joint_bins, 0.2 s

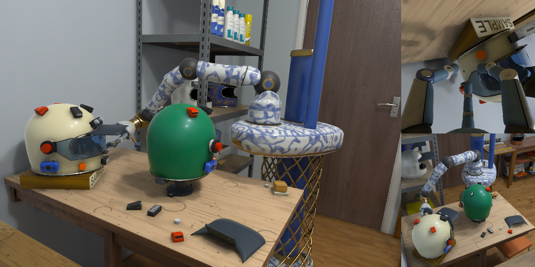R joints 36 76 -17 69 -71 -66 10, 666 -324 112, 87 29 -40, 15 61 78, 41, tips 0 -29 146, 25 14 147, -25 14 147. Torso joints 588. Base. Camera 908 915 429, -49 -84 -21, -87 49 5

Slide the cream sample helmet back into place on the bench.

120 118 119 128 131 144 104 75 128 128 128 128 128 128 128 128 128 128 128 128 128
